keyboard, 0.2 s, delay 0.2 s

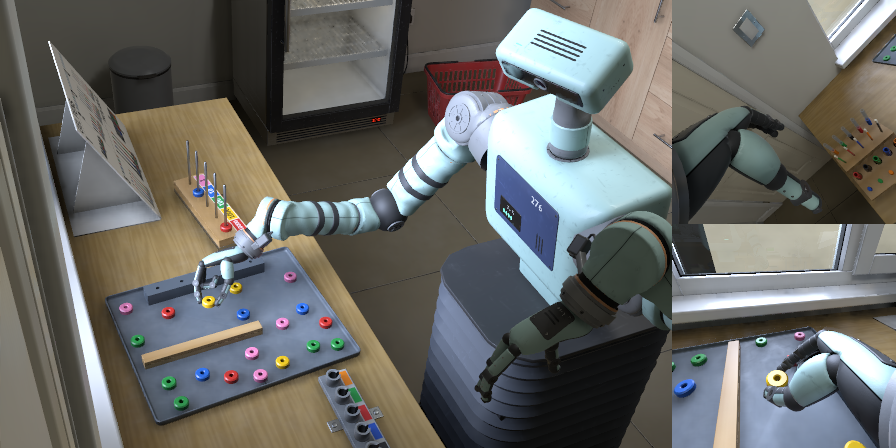R -179 1078 1121, -13 71 -70, -98 0 18, 11, tips 13 22 104, 13 56 105, 6 37 57. L 259 711 631, 0 100 0, 92 0 39, 81, tips 13 10 103, 18 -89 104, 3 -90 105. Base. Camera 1137, 4 62 79, 100 -6 0

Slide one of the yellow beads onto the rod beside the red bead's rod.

R> a5 r29 w39 e6 x11 thumb 1 3 -1 index 0 -2 -1 middle 0 1 -2
